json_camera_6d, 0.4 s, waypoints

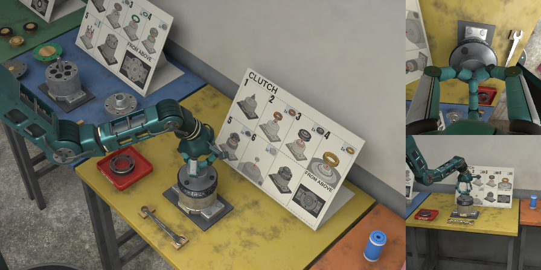R -15 94 1582, 1 69 72, -94 25 -23, 8, tips 0 -12 135, 11 6 136, -11 6 136. Camera 2177, 0 -69 -72
{"arm": {"position": [-0.015, 0.094, 1.582], "rotation": [0.345, 0.675, -0.652, -0.938, 0.255, -0.233], "gripper": 0.008, "thumb": [0.000, -0.012, 0.135], "index": [0.011, 0.006, 0.136], "middle": [-0.011, 0.006, 0.136]}}

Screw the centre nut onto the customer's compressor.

{"arm": {"position": [-0.014, 0.094, 1.582], "rotation": [0.385, 0.666, -0.639, -0.923, 0.277, -0.268], "gripper": 0.010, "thumb": [0.000, -0.014, 0.135], "index": [0.012, 0.007, 0.136], "middle": [-0.012, 0.006, 0.136]}}
